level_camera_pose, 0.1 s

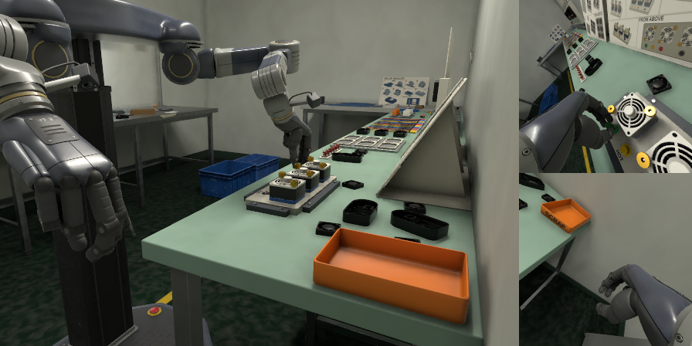R -181 171 352, 1 100 0, 88 -1 -47, 17, tips 15 30 125, 24 63 125, 7 63 125, -10 40 66, -21 39 60. L 102 218 922, 0 100 0, -60 1 -80, 6, tips 15 -35 124, 23 -57 125, 7 -55 125, -10 -42 58, -22 -42 52. Base. Camera 267, 0 26 97, 100 0 0
R455543338501600500588499453017t500500500i500500500m500500500r500500500l500500500 L526555480500600500440501420006t500500500i500500500m500500500r500500500l500500500 B500500500

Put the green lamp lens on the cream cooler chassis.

Ri500501500m500501500l500500499 L526555480500600501441501419000t500493498i499504499m499503498l501500500
